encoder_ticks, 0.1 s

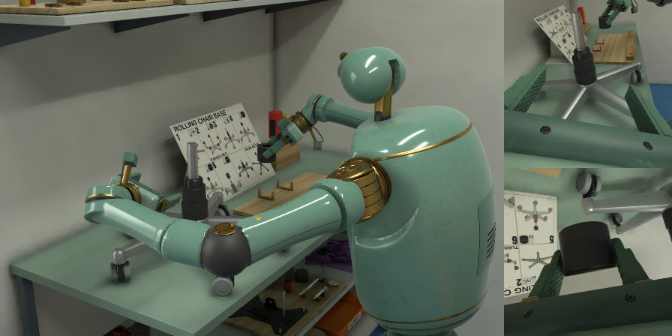R joints 64 69 -36 127 90 -73 -137, 555 -252 220, 67 40 -63, -51 86 0, 57. L joints 87 69 -66 82 -44 86 -126, 561 295 278, 14 -98 -17, -94 -8 -34, 100. Torso joints 200. Base. Camera -261 1361 750, 45 -84 -31, -88 -47 -2
2775,2834,1643,3497,3076,1214,485,57,3038,2837,1293,2981,1547,3023,617,100,200,0,0,2048

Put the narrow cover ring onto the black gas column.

2879,2729,1608,3469,3124,1115,519,47,3037,2838,1293,2982,1548,3023,616,100,200,0,0,2048
